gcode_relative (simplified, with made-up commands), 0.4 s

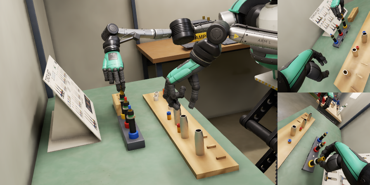R 649 -89 141, 0 0 -100, 14 99 0, 9, tips 15 35 124, 23 60 125, 6 57 125, -10 41 65, -21 39 59. L 522 287 180, 0 0 -100, -87 50 1, 23, tips 15 -27 124, 24 -66 126, 7 -65 126, -10 -40 66, -21 -39 59. Base. Camera 774 1106 519, -15 -93 -32, -97 20 -12

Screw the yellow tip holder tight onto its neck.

T1 G91 G1 X0.0 Y-0.4 Z0.3 A-0.4 B0.0 C-31.5 S0.0
T1 M100 (thumb) 0.3 1.0 -0.8
T1 M100 (index) -0.3 -1.7 -0.3
T1 M100 (middle) 0.3 -0.8 0.2
T1 M100 (ring) 0.0 0.0 -2.7
T1 M100 (little) 1.0 1.0 -2.8
T2 G91 G1 X0.0 Y0.0 Z0.0 A0.0 B0.0 C0.0 S23.2
